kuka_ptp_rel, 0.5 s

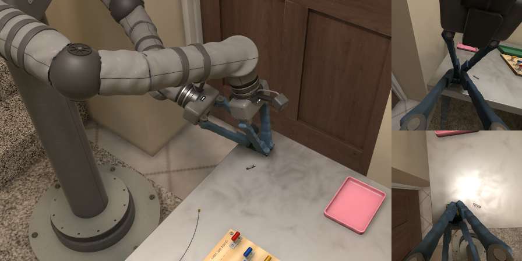R joints 85 35 -105 76 -128 78 50, 681 -276 24, 26 -13 -96, -44 -90 0, 1. L joints 37 -11 -66 65 -19 -50 -99, 643 -247 28, 87 -39 -31, -41 -91 0, 19. Camera 696 -1066 917, -15 67 -72, 99 14 -7

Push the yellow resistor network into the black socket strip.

R: PTP_REL {A1 0.46, A2 0.32, A3 -0.31, A4 1.50, A5 -1.65, A6 -0.01, A7 1.71}
R: GRIP(0.0)
L: GRIP(0.0)
